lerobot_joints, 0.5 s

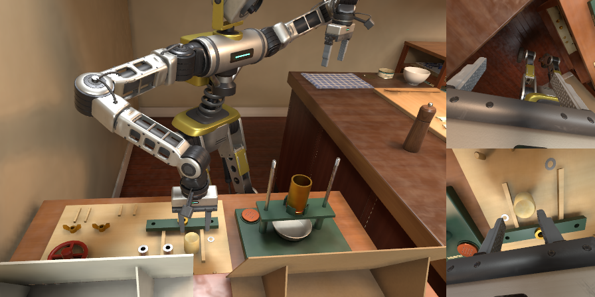R joints 80 85 -103 108 -98 68 -115, 347 -423 93, 0 0 -100, -64 -77 0, 54. L joints 137 63 -103 118 -57 106 -122, 318 256 411, 0 0 -100, 0 -100 0, 110. Torso joints 428. Base. Camera 775 -802 703, -57 63 -54, 72 69 5
{"right_j1.pos": 80.3, "right_j2.pos": 84.7, "right_j3.pos": -103.2, "right_j4.pos": 107.8, "right_j5.pos": -98.3, "right_j6.pos": 68.3, "right_j7.pos": -115.3, "right_grip.pos": 49, "left_j1.pos": 137.4, "left_j2.pos": 63.1, "left_j3.pos": -103.0, "left_j4.pos": 118.4, "left_j5.pos": -57.0, "left_j6.pos": 105.6, "left_j7.pos": -122.4, "left_grip.pos": 100, "t1.pos": 428.4, "forward.pos": 0.0, "left.pos": 0.0, "turn_left.pos": 0.0}

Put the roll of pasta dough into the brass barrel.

{"right_j1.pos": 79.2, "right_j2.pos": 84.8, "right_j3.pos": -103.6, "right_j4.pos": 105.5, "right_j5.pos": -97.8, "right_j6.pos": 66.7, "right_j7.pos": -117.8, "right_grip.pos": 49, "left_j1.pos": 137.4, "left_j2.pos": 63.1, "left_j3.pos": -103.0, "left_j4.pos": 118.4, "left_j5.pos": -57.0, "left_j6.pos": 105.6, "left_j7.pos": -122.4, "left_grip.pos": 100, "t1.pos": 428.4, "forward.pos": 0.0, "left.pos": -0.1, "turn_left.pos": 0.0}
